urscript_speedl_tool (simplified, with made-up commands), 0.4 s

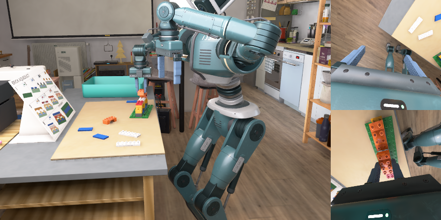R -133 359 1567, 0 100 -1, 100 0 -8, 31. L 9 185 998, -1 100 0, -42 -1 91, 110. Base. Camera 487, 0 29 96, 100 2 0

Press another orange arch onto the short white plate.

right: speedl(in_tool([-0.005, -0.002, 0.020, 0.00, 0.00, 0.00]), a=5)
right: rq_move(255)
left: speedl(in_tool([0.000, 0.000, 0.000, 0.00, 0.00, 0.00]), a=5)
left: rq_move(0)
set_base([0.000, 0.000, 0.000])
